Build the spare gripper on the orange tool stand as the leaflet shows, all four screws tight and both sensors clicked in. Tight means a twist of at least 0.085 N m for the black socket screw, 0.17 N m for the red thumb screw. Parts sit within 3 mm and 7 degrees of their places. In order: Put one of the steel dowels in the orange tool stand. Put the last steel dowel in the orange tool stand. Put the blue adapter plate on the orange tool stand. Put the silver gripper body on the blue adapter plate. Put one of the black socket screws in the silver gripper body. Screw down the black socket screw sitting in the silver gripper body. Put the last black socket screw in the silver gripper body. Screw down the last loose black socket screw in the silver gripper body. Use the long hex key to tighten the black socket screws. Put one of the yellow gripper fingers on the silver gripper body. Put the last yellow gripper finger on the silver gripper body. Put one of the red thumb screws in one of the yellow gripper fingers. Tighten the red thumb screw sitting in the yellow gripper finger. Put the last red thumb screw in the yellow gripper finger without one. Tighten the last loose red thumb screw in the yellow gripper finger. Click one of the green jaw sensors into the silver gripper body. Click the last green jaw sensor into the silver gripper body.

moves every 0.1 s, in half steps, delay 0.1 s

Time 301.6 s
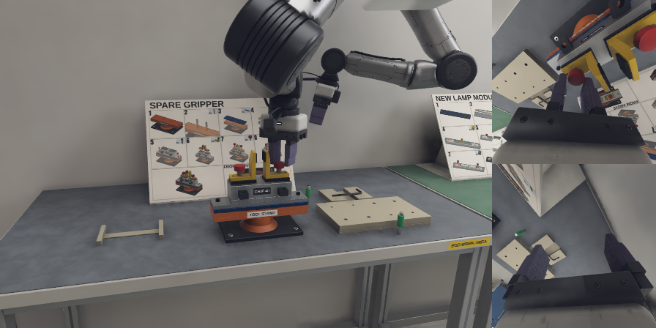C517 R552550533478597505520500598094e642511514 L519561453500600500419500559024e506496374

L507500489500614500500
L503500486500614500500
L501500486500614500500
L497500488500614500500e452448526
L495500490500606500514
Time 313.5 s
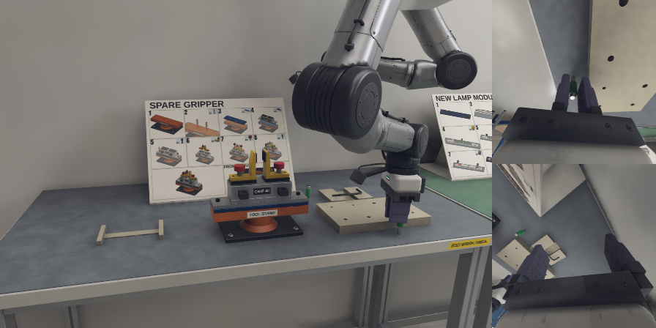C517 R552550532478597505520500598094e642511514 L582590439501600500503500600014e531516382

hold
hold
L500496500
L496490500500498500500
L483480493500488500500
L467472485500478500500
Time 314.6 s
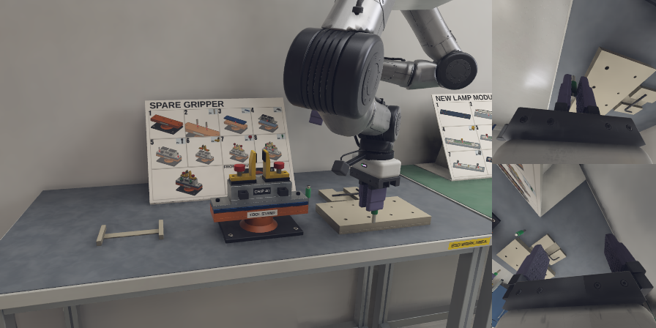C517 R552550532478597505520500598094e642511514 L562579431501600500459500591013e525506366

L390464477500428500500e485446445
L389464485500430500500
L386464492500432500500
L388464501500432500500
L385464508498432500500
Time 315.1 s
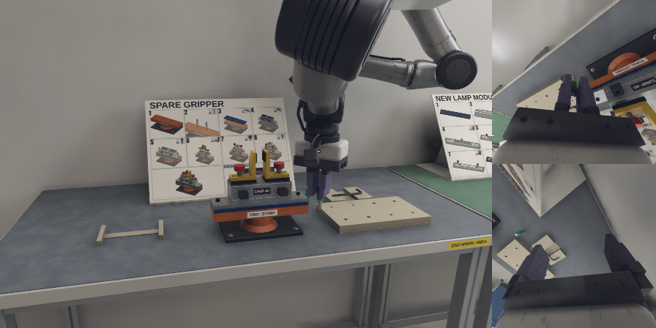C517 R552550532478597505520500598094e642511514 L532569427501600500411500547013e521493352

L386466515498434500500
L390468521500436502500
L402474522500442502500
L418484519500452500500
L441498513500466500500e480500518
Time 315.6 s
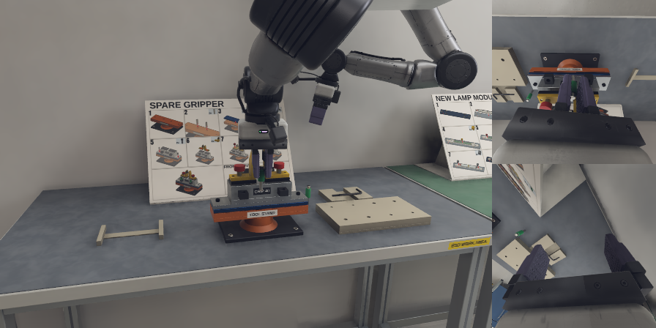C517 R551550532478597505520500598094e642511514 L504561431501600500401500490013e515489354

L465506509500480500500
L486508503
L496508502
hold
hold
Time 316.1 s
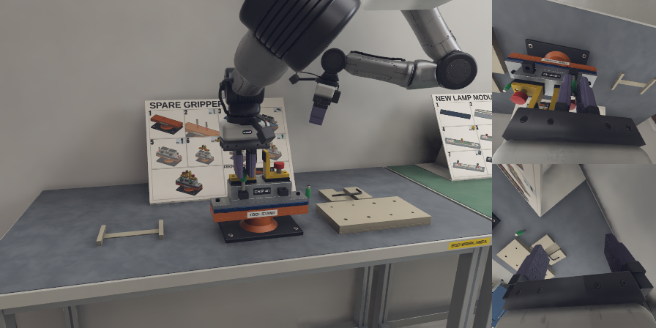C517 R552550532478597505520500598094e642511514 L497562433501600500403501477013e512489357

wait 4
L502502500
hold
L502504500
L500506500
L500510500
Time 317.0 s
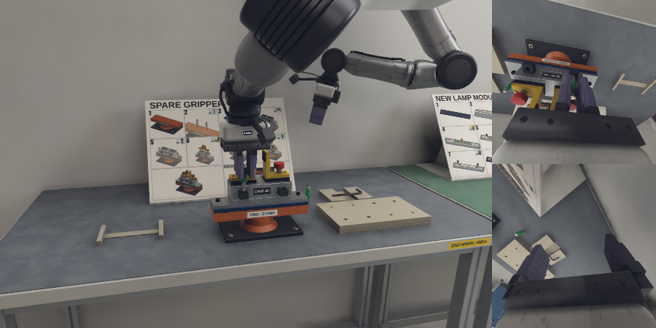C517 R552550532478597505520500598094e642511514 L497562433501600500403501477013e512490357

L500512500
L500518500
L502518500
L502518500
L500516500
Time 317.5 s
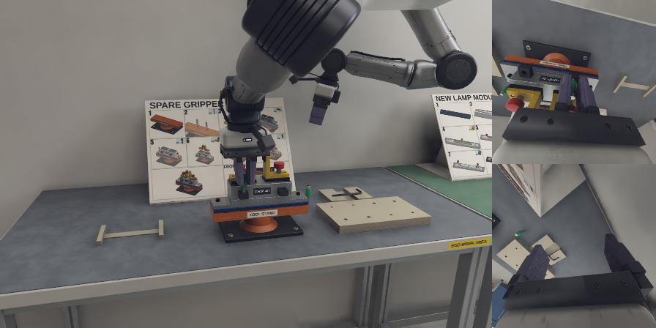C517 R551550532478597505520500598094e642511514 L497566433501600500403501477013e513491358

L500514500
L500510500
L502508500
L502510500
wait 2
L502506500
L502502500
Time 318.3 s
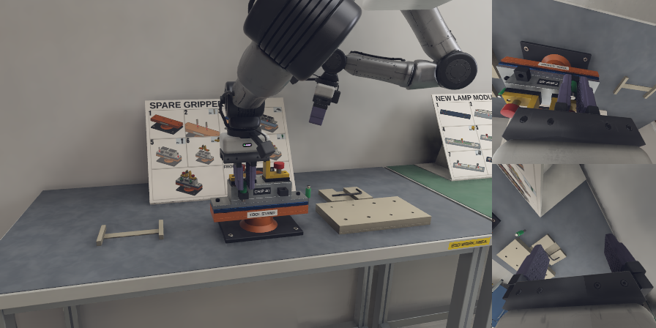C517 R551550532478597505520500598094e642511514 L497568433501600501403501477013e513492358

L502500500
hold
L502498500
hold
hold
L502500500500500500514
L502500500500500500509
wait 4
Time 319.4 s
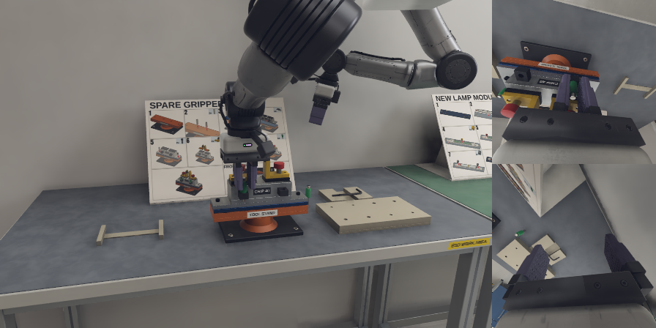C517 R551550532478597505520500598094e642511514 L497568433501600500403501477020e513492358

hold
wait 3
L500496500
L500490500
L500476500
L500456500
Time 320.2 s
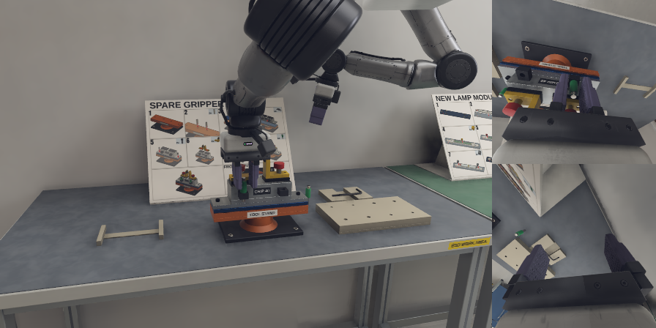C517 R552550533478597505520500598094e642511514 L497567433500600500403501477022e513492358

L502436502
L507420511
L526422528498500500506
L544436550
L562460571
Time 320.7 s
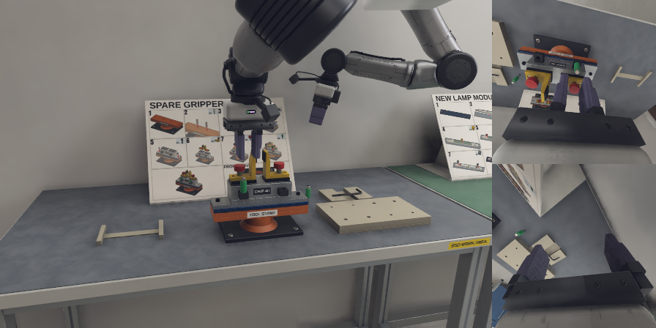C517 R551550532478597505520500598094e642511514 L500550435500600500403500477022e511488356

L575484587e485548577
L583508591e494560590
L581530589e510566591
L575552583e525564588
L570568578e533558583
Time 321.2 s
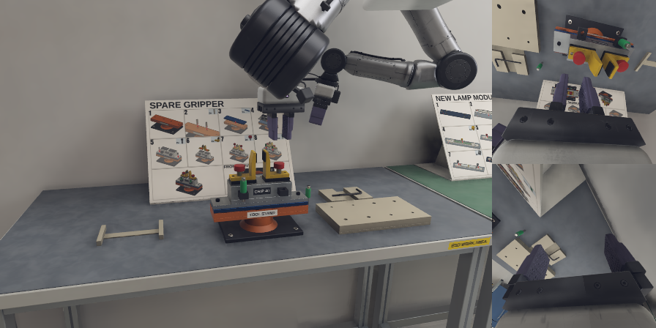C517 R551550533478597505520500598094e642511514 L519548457500600499403500477022e509501376

L566580574e540554578
L564582572502498500500e544550574
L555582561e543542566
L542580548e538532551
L526574528
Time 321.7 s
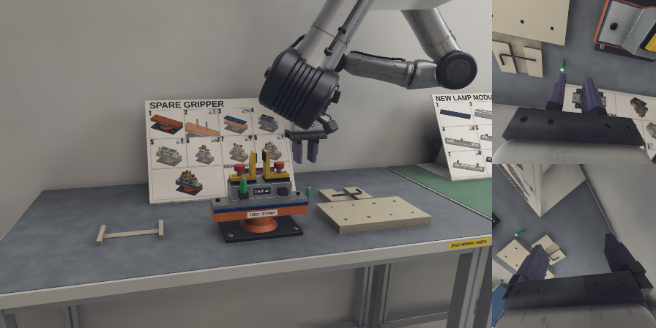C517 R552550533478597505520500598094e642511514 L536568477500600500403500476028e520515397

L513558513
L504540502
L500520500
L498508500
hold
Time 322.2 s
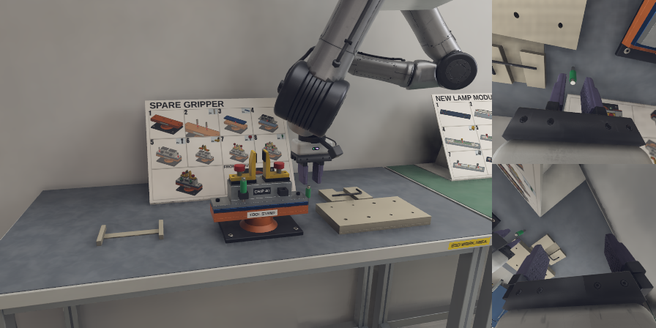C517 R552550532478597505520500598094e642511514 L540582481500600500403500476028e525518402

hold
hold
L500500500
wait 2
L502504498500502502500
L502510496
L502522494
L502530496
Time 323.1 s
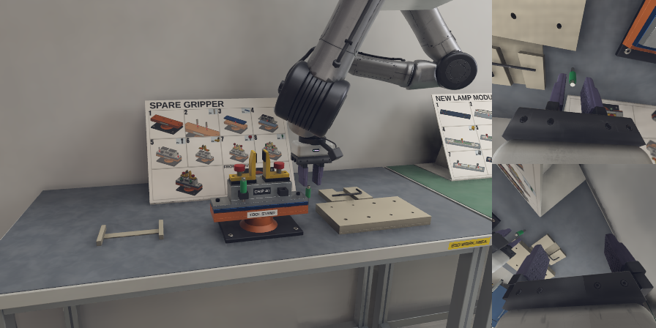C517 R552550532478597505520500598094e642511514 L540583480499600500403499477028e525519402

L502528498
L500520500
L500512500
L500506500
hold
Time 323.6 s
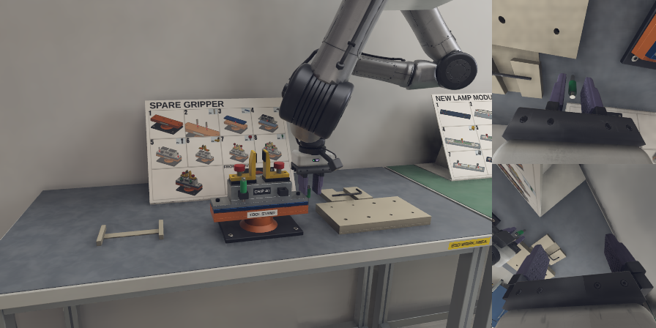C517 R551550532478597505520500598094e642511514 L540590480499600500403499477028e527520403

hold
L500500500500500500472
hold
hold
hold
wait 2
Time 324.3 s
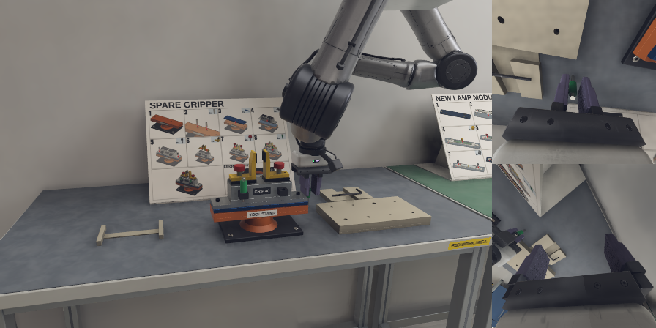C517 R552550532478597505520500598094e642511514 L540590480499600500403499477014e527520403

hold
hold
L500494500
L500486498
L498466498
L496446496
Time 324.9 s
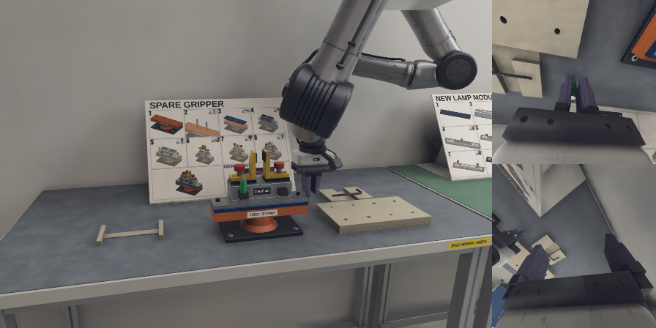C517 R552550533478597505520500598094e642511514 L541588480499600500403499477012e527519402

L491426483e472482476
L485412469
L474404452
L469400441
L466402433
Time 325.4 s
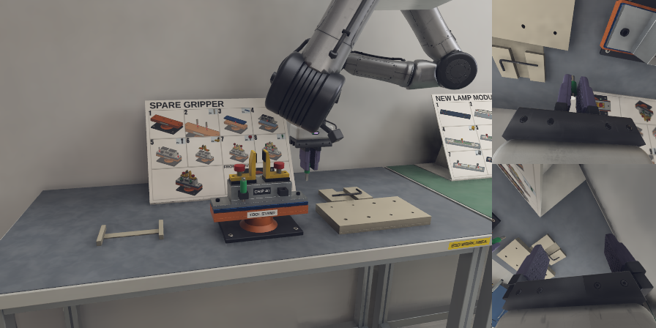C517 R552550533478597505520500598094e642511514 L537568473499600501403499477012e520514394

L462410429
L459428418
L453450410e478438408
L452484408
L455516414
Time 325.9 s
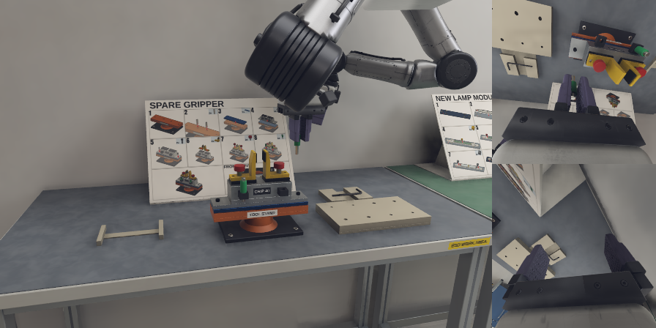C517 R552550533478597505520500598094e642511514 L527547453499600500403499477012e513502372

L467544435
L479558458
L490558481
L497546494
L500528500
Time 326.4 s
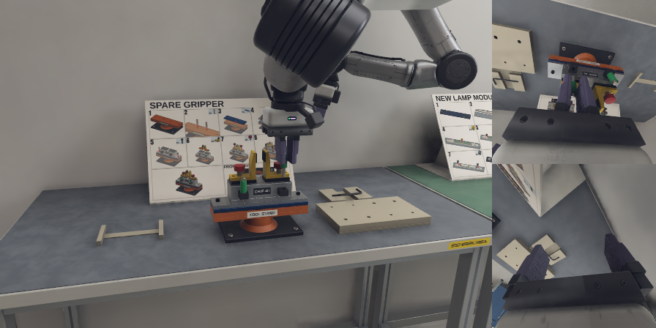C517 R552550532478597505520500598094e642511514 L519557438500600500403500477012e516494358

L500512500
L500504500
hold
hold
L500500500
hold
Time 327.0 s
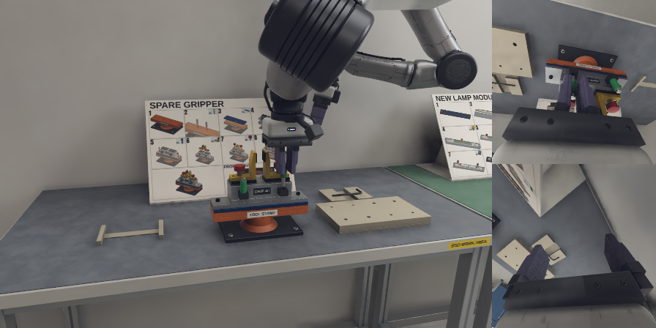C517 R552550532478597505520500598094e642511514 L519561438499600500403499477012e517495359

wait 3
L500502500
L500504500
L500506500
L500506498
L500508498
L500510500
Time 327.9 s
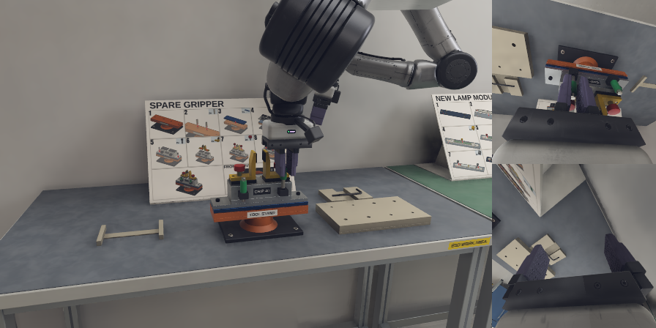C517 R552550533478597505520500598094e642511514 L519563438499600500403499477012e517496359

L500514500
L500518500
L500520500
L500520500
L500516500
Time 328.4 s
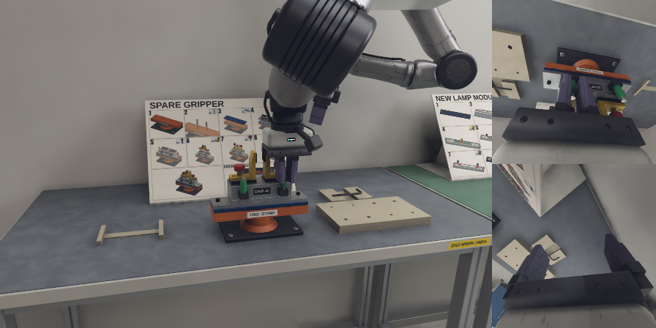C517 R552550532478597505520500598094e642511514 L519567438499600500403499477012e518497359

L500510500
L500508500
L500510500
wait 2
L500506500
L500502500
L500500500
hold
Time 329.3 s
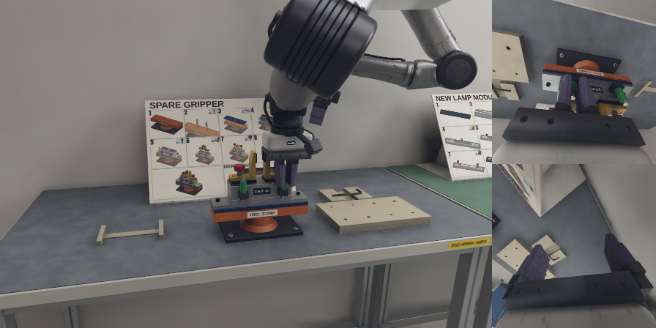C517 R552550532478597505520500598094e642511514 L519568438499600500403499477012e519498360

L500498500
hold
hold
L500500500500500500515
L500500500500500500510
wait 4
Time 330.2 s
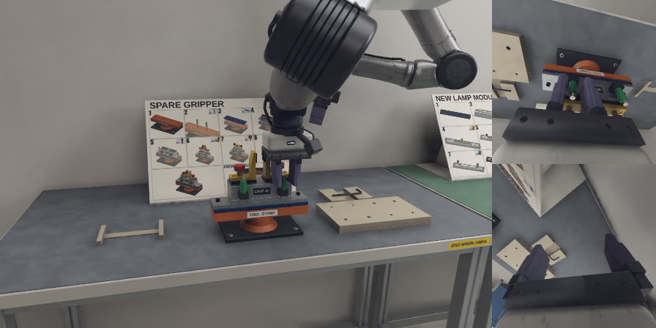C517 R552550532478597505520500598094e642511514 L519568438499600500403500477023e519498360

L500496500
L500488500
L500474498
L500458496
L503440486e488472481
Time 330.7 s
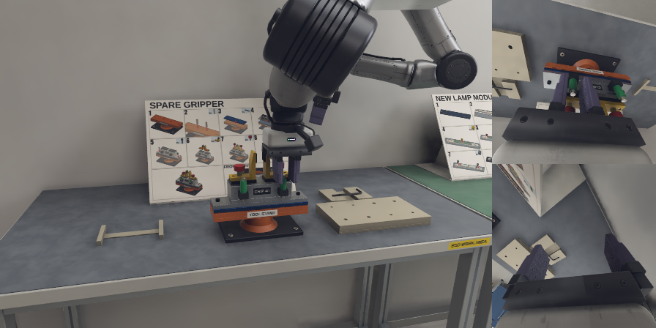C517 R552550533478597505520500598094e642511514 L519565438499600500403500477022e518497359

L506424476500500500528
L509414461
L510414451
L510426451
L510440459
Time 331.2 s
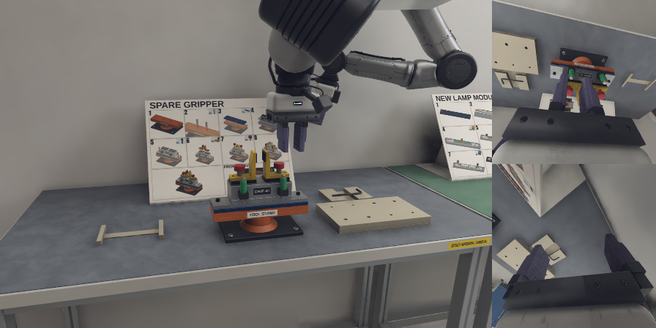C517 R552550532478597505520500598094e642511514 L521545430499600500403499477024e517486349

L506460472
L503478484
L502492494
hold
L500500500
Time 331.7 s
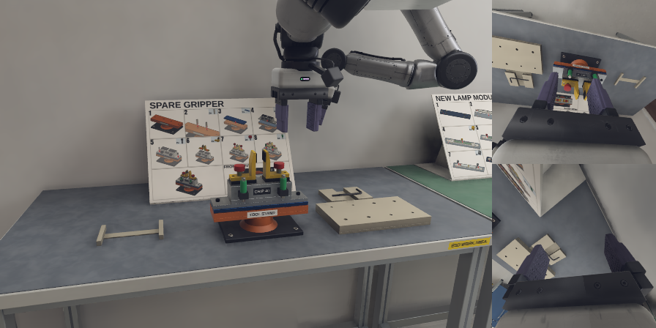C517 R552550532478597505520500598094e642511514 L523536423499600500403500477050e519479342

hold
hold
hold
hold
hold
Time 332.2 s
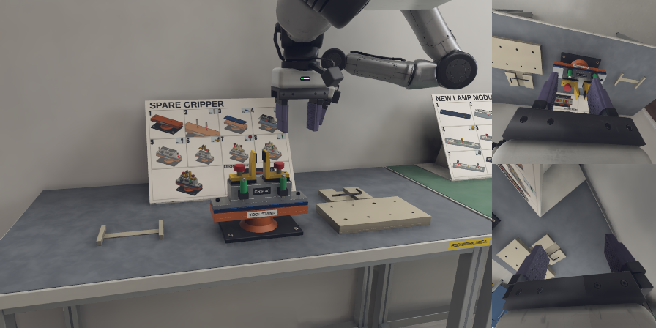C517 R552550532478597505520500598094e642511514 L523536423500600500403500477050e519479342

hold
hold
hold
hold
hold
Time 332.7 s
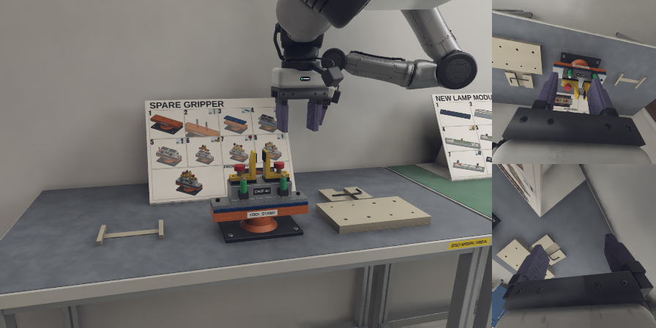C517 R552550532478597505520500598094e642511514 L523536423499600500403500477050e519479342

done
